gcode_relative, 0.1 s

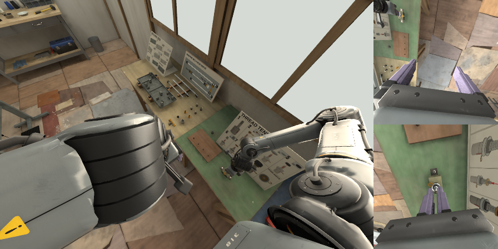R 172 -334 86, 0 0 -100, 3 -100 0, 13. L 319 -31 490, 0 0 -100, 0 100 0, 94. Base. Camera 214 -40 879, 41 -30 -86, -60 -80 0

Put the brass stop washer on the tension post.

T1 G91 G1 X0.2 Y2.3 Z0.0 A0.0 B0.0 C6.6 S24.9
